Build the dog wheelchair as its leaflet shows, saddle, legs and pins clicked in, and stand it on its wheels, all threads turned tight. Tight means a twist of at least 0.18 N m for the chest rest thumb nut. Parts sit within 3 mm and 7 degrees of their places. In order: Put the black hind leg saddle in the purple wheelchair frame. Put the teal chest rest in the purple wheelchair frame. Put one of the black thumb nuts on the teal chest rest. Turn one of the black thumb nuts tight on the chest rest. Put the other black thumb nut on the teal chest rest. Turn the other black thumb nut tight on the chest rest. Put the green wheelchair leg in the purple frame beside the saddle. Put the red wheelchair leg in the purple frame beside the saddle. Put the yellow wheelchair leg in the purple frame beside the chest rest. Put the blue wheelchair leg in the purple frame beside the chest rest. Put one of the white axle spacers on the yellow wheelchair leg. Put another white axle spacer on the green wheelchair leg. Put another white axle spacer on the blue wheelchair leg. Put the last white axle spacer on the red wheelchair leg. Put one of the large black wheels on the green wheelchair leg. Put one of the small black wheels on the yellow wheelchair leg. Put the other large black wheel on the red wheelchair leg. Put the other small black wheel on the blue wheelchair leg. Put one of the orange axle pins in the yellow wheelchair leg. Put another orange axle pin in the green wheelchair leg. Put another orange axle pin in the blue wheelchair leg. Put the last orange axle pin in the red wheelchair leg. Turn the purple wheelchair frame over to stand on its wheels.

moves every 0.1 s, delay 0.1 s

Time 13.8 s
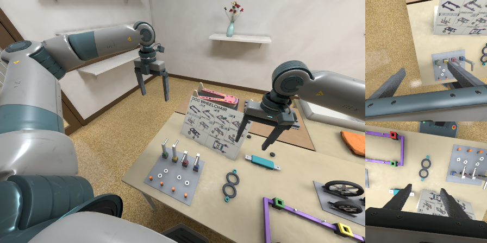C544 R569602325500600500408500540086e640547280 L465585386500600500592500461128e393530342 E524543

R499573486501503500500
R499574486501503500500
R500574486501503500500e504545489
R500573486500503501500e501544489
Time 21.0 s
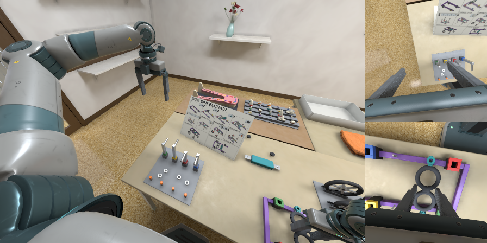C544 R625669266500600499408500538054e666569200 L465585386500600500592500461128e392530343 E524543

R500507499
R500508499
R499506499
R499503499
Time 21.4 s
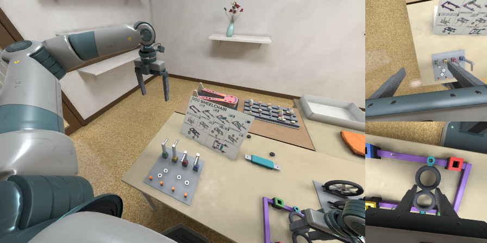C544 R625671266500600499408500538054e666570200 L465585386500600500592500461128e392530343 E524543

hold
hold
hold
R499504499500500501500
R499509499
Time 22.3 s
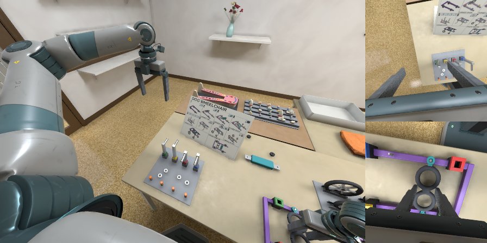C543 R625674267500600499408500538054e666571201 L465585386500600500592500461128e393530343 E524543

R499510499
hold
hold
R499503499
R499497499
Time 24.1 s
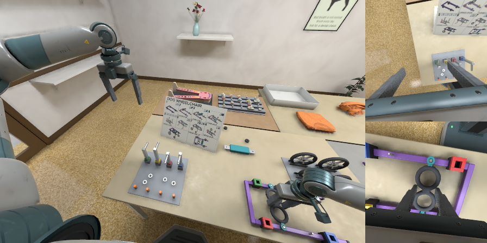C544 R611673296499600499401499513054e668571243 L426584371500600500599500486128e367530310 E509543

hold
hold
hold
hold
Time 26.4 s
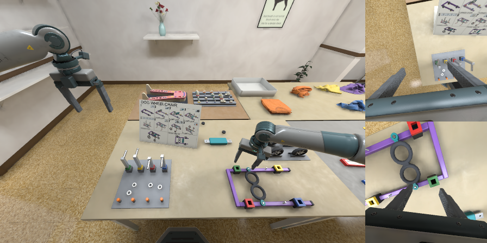C544 R585662341501600499416501554080e651572293 L403585356500600500600500502128e355530286 E500543

R472497562501538500500
R472496563501538500500
R472497562501538500500
R472497562502538500500
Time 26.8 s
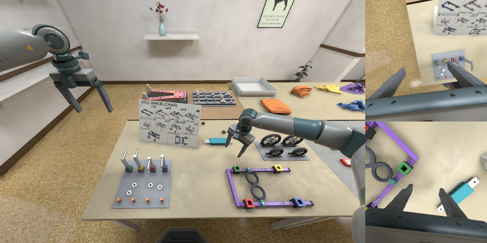C544 R577661360500600498443501582080e642574305 L403585356500600500600500502128e355530286 E500543

R473499560502537499500
R476504554502534499500
R480510545501528500500
R487515532501520500500
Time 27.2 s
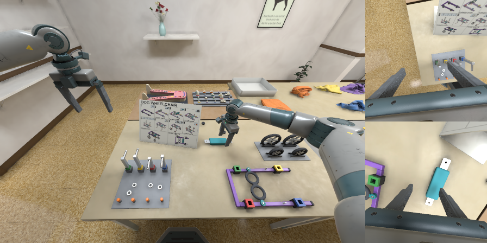C544 R567662379500600499482501598080e626577318 L403585355500600500600500502128e355530286 E500543

R492515520502513500500
R497511509
hold
hold
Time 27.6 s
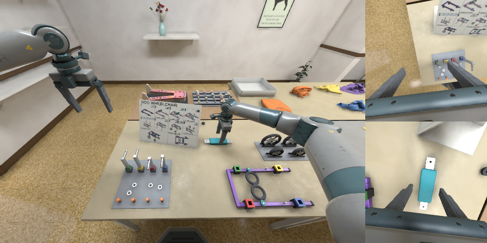C544 R564667386500600500497500600080e618581322 L403585355500600500600500502128e355530286 E500543

hold
R501500499500500500500
hold
hold
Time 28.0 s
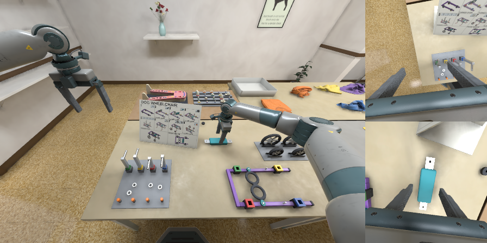C544 R564667387500600500497500600080e618581322 L403585355500600500600500502128e355530286 E500543

R500499499
R500502499
R501509500
R501519500
R501528499
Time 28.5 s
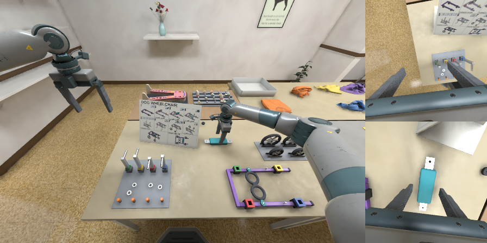C544 R564668387500600500497500600080e618581322 L403585355500600500600500502128e355530286 E500543

R501529499
R501522499
R501512499
hold
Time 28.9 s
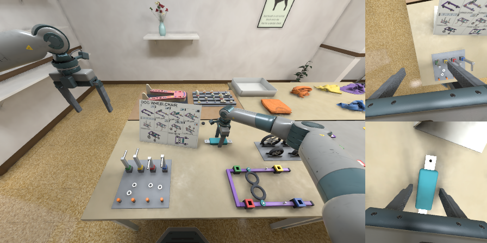C544 R564678387500600500497500600080e615586322 L403585355500600500600500502128e355530286 E500543

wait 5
R501499499
hold
hold
R501499499500500500460
R501499499500500500460
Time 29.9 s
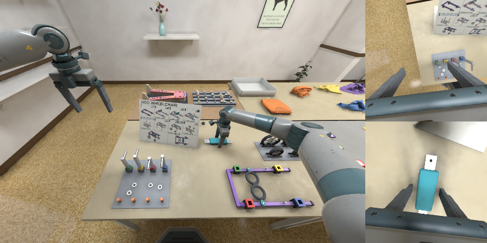C544 R565678387500600500497500600080e615587322 L403585355500600500600500502128e355530286 E500543

R501499499500500500460
R500499499500500500460
R500499499500500500490
R500499499500500500490
R501494499500500500490
R501486498500499500500
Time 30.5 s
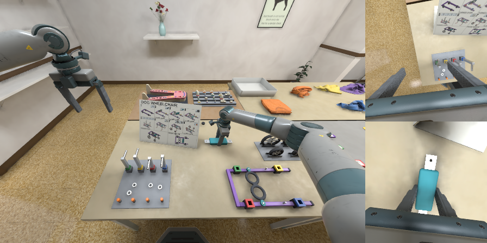C544 R565678387500600500497500600051e615586322 L403585355500600500600500502128e355530286 E500543

R505476493500496500500
R512470484500491500500
R523470470500483500500
R535476455500474500500
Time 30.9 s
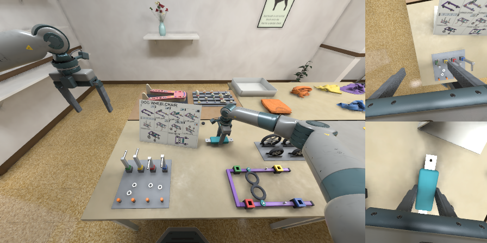C544 R566672385500600500493500600051e619583321 L403585355500600500600500502128e355530286 E500543

R544483443499467500500e554481461
R550488436499462500500
R551490433498460501500
R552491432499460500500
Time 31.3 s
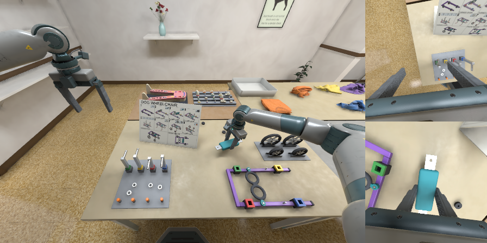C544 R579665369501600501460499592051e637577309 L403585355500600500600500502128e355530286 E500543

R551491431499460500500
R551491431499460500500
R551491432498460500500
R552491432498460500500
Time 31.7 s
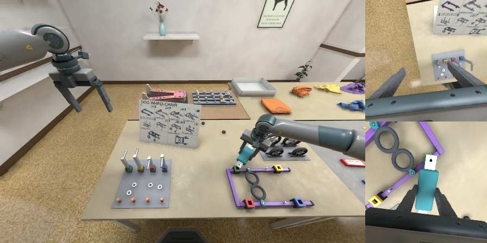C544 R597662347500600501423499563051e655571288 L403584356500600500600500502128e355530286 E500543

R551493433499461500500
R548495436499462500500
R541501444500467500500
R532510457499474500500
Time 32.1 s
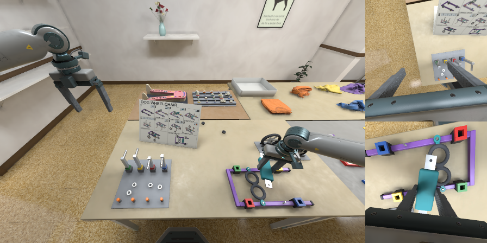C544 R614660325500600500402500522051e666564263 L403584356500600500600500502128e355530287 E500543

R521518471499483500500
R512523484499491499500
R505519493500496499500
hold
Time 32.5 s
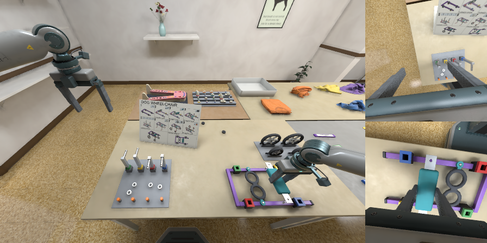C544 R623665314500600499400500497051e669561252 L403584356500600500600500502128e355530287 E500543

hold
hold
hold
hold
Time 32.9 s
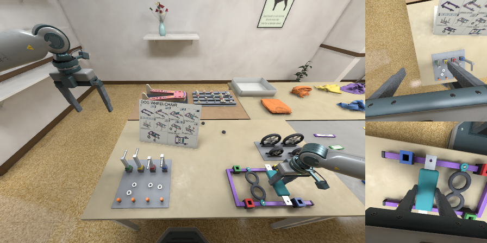C544 R624668313500600500400500496051e669562252 L403584356500600500600500502128e355530287 E500543

hold
hold
R499500500
hold
hold
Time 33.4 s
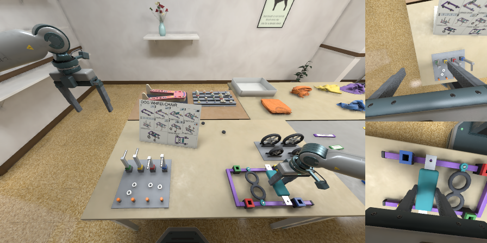C544 R624668314500600500400500496051e669562252 L403584356500600500600500502128e355530287 E500543

R499499499
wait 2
R499502499
R499505500
R499508500
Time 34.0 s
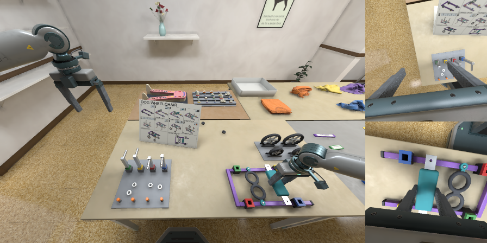C544 R624668314500600500400500496051e669562253 L403584356500600500600500502128e355530287 E500543

R500509500
R500506499
hold
hold
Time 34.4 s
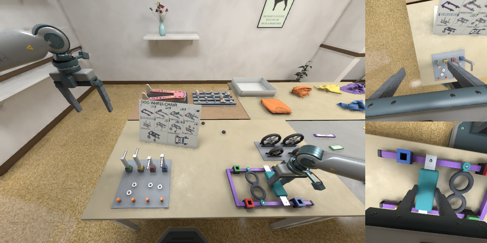C544 R624671314500600500400500496051e669563254 L403584356500600500600500502128e355530287 E500543

hold
R499507499
R500514499
R500514499
R500508499
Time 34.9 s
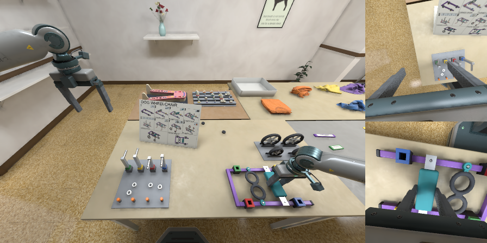C544 R624674314500600500400500496051e668565255 L403584356500600500600500502128e355530287 E500543

hold
hold
hold
hold
R499500499500500501515
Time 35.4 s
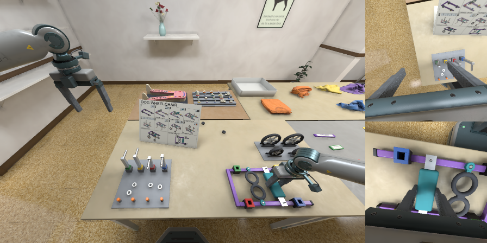C544 R624676314500600500400500496051e668565255 L403584356500600500600500502128e355530287 E500543

hold
R500500499
hold
R500495499 L506501497500502499460
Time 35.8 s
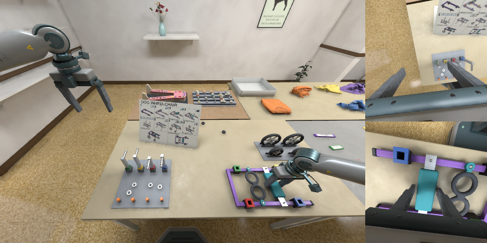C544 R623676314499600500400499496066e668565255 L403584356500600500600500502128e355530287 E500543

R500487499 L518506494500504497460
R498476502 L536513490501508495460
R496467506 L554520486501512492460
R492465518500500499484e499493510 L567525483502515489460e508509515
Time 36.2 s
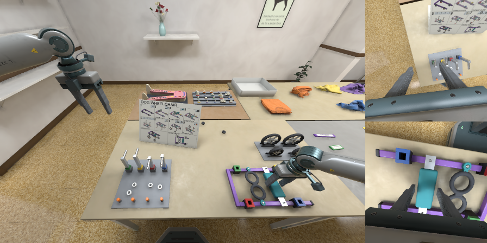C544 R623671314499600500400499496066e669564254 L411587354503600500600497496065e355531288 E500543

R486472532e495499527 L574528481502517488460e510511518
R479481549e489506547 L576528481502517488460e513511521
R473491561e483512561 L576528481503517488500e515514524
R470495569500500500500e477514568 L577528481503517487500e519515527
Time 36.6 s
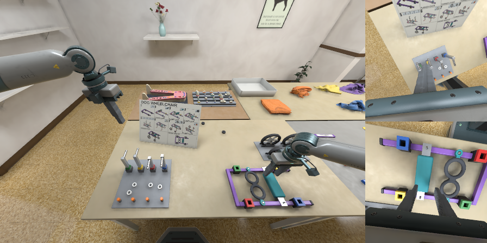C544 R617662329500600500400500496050e665564266 L438598349517599501595484475000e360535296 E500543

R468497572e471513570 L577527480504517487500e520517527
R467498573 L576528479505517487500e522519528
R467498573 L576527479506517487500e526521530
R467497573 L576527480506516487500e528523531
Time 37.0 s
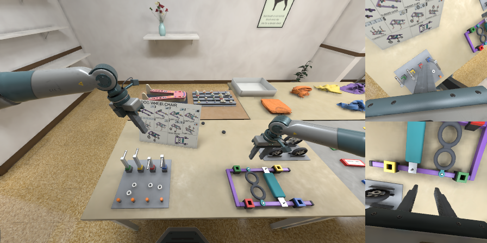C544 R607662350500600499400500496050e658567283 L461607343529596501587474458000e365539302 E500543

R468497572 L576527480506516487500e534526533
R468498573 L576527481507516487500e535528532
R468498573 L577527480508516487500e539530532
R468498573 L577526480509516487500
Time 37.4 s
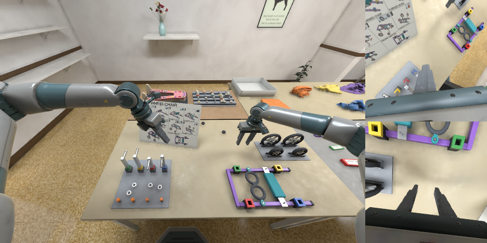C544 R596662375500600499400500496050e643570304 L487616338542591501573467440000e375546313 E500543

R468498572 L576526480509515487500
R469502568 L576526480510515487500
R473507560 L576526481510514488500
R479513547 L576526481511514488500e554542521
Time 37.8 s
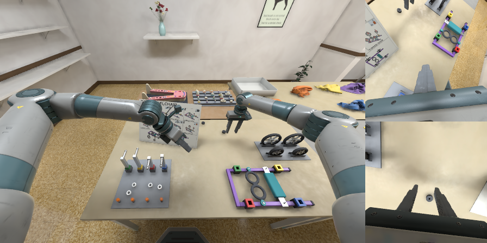C544 R585661399499600499400499496050e622573321 L513625332554584502556465425000e390557324 E500543

R486516531 L576526481511514488500e555543517
R493514517 L576526480512513487500e555545512
L576527480512513487500e556549507
L576526480513512487500
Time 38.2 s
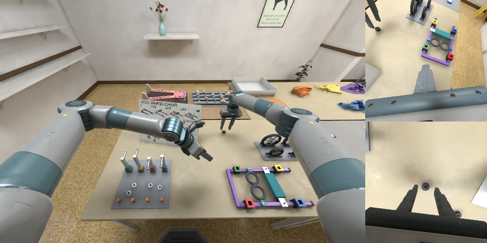C544 R580667409500600499400500496050e603577330 L542636325567575502537470412000e413575331 E500543

R500500499 L576526481513512488500
L576526481514511488500
L575526481514511488500
L574526481514510488500
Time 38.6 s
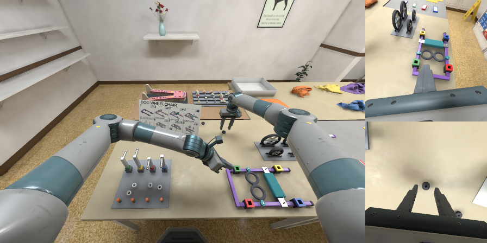C544 R580668410500600500400500496050e603578330 L564644320575566502522478405000e428588331 E500543

L573526481515510488500
L568527483514509489500
L560530485513507490500
L545533489510505492500
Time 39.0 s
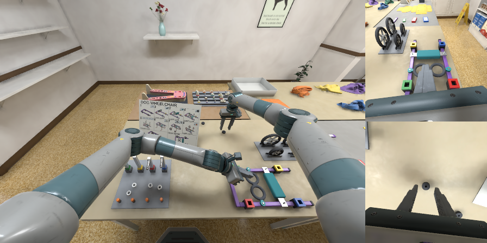C544 R579668410500600500400500496050e603578330 L591654314584555502507493400000e451605325 E500543

L530537492507503495500
L515535496505502497500
L506530498
L501522499
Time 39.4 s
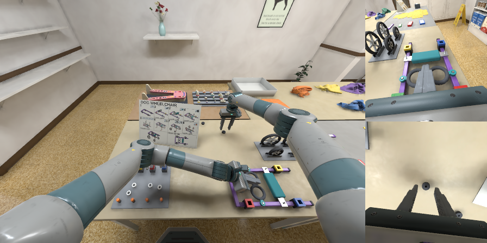C544 R579668410500600500400500496050e603578330 L599665312586551503503499400000e458613319 E500543

L500514499
L499508499
hold
hold
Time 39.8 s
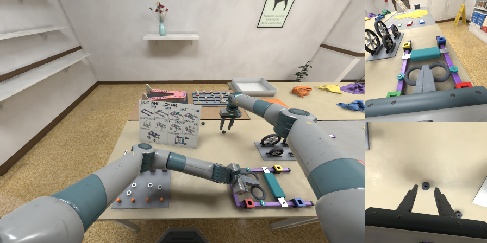C544 R580668410500600500400500496050e603578330 L600668313587549503503500400000e459616317 E500543

R500499499
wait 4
R499498498
hold
hold
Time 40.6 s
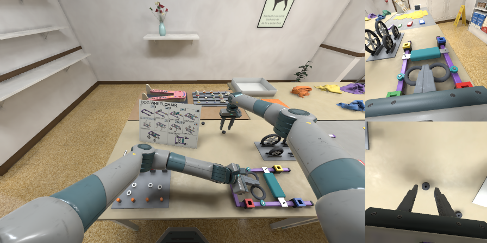C544 R580668410500600500400500496050e603578331 L600668313587549503503500400000e459617317 E500543

R500498499
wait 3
R500511499
R500523500
R500529499
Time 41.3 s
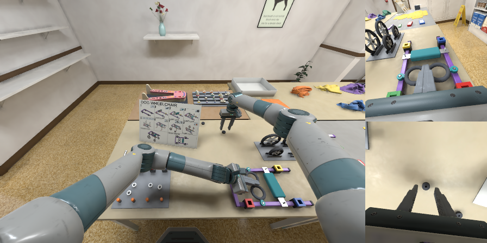C544 R580669410500600500400500496050e603578331 L600668313587549503503500400000e459617317 E500543

R499524500
R500513499
hold
hold
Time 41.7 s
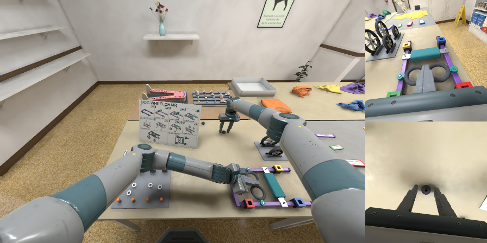C544 R580677410500600500400500496050e598583331 L600668313587549503503500400000e459617317 E500543

hold
R499499499500500500460
R499499499500500500460
R499499499500500500462
hold
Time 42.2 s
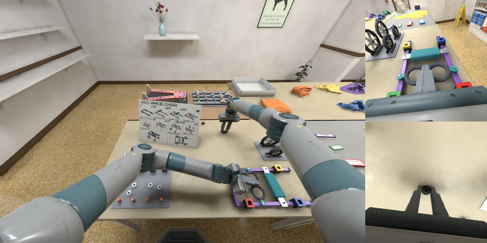C544 R580677410500600500400500496027e598583331 L600668313587549503503500400000e459617317 E500543

R499497499
R499490498
R501482496
R505473489
R511469478
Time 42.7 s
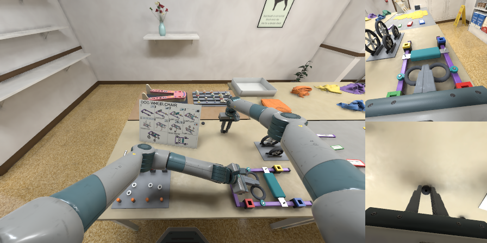C544 R580675410500600500400500496027e600582331 L600668313587549503503500400000e459617317 E500543

R519471463
R527476449
R532483437
R535486431
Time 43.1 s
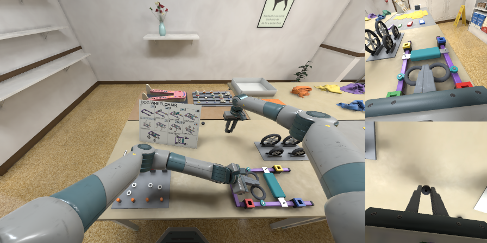C544 R587665398501600501400501496027e624574320 L600668313587549503503500400000e459617317 E500543

R537487429
R537488429
R537488429
R537488429
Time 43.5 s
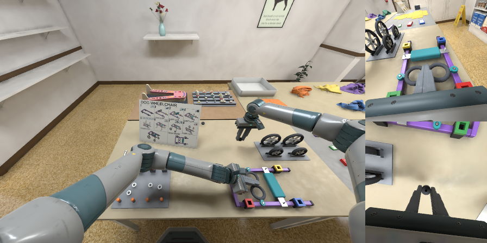C544 R598661378500600501400500496027e640571306 L600668313587549503503500400000e458617317 E500543

R537488428e543484439
R537488429
R535491433
R532496439
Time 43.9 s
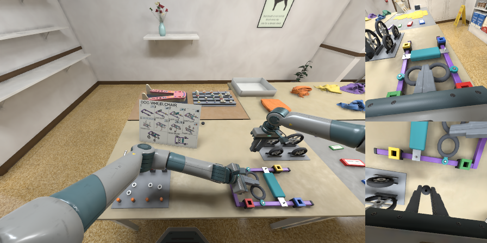C544 R611658355500600501400500496027e656566286 L600668313587549503503500400000e458617317 E500543

R525506451
R518515464
R510520479
R505520490
